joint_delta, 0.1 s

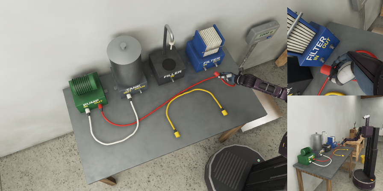R joints 0 34 -5 101 12 -50 145, 527 -315 97, 87 38 -31, 9 -75 -66, 16, tips 13 24 104, 19 55 105, 5 50 105, -9 36 47, -18 35 43. Torso joints 802. Base. Camera 516 559 1488, 24 -33 -91, -85 -52 -3

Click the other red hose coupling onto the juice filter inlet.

R544437520455496439554485t502522492i499488497m500490495r500500500l500500500 B500500500
